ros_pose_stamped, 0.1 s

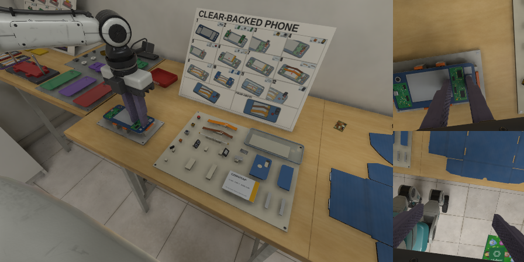R 279 -304 1199, 0 0 -100, 0 -100 0, 128. L 441 397 890, 0 0 -100, -1 -100 0, 27. Base. Head 28 46. Camera 141 38 1286, 61 33 -72, 47 -88 0
right_pose: {position: {x: 0.2790, y: -0.3044, z: 1.1992}, orientation: {x: 1.000, y: 0.000, z: 0.000, w: 0.000}}
right_gripper: {position: 0.1280}
left_pose: {position: {x: 0.4413, y: 0.3967, z: 0.8900}, orientation: {x: -1.000, y: 0.004, z: -0.001, w: 0.000}}
left_gripper: {position: 0.0274}
base: {forward: 0.0000, left: 0.0000, turn_left: 0.000}
head: {pan: 0.489, tilt: 0.801}

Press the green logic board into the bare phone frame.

right_pose: {position: {x: 0.2792, y: -0.3044, z: 1.1992}, orientation: {x: 1.000, y: 0.000, z: 0.000, w: 0.000}}
left_pose: {position: {x: 0.4412, y: 0.3967, z: 0.8885}, orientation: {x: -1.000, y: 0.004, z: -0.001, w: 0.001}}
left_gripper: {position: 0.0376}
base: {forward: 0.0001, left: 0.0000, turn_left: 0.000}
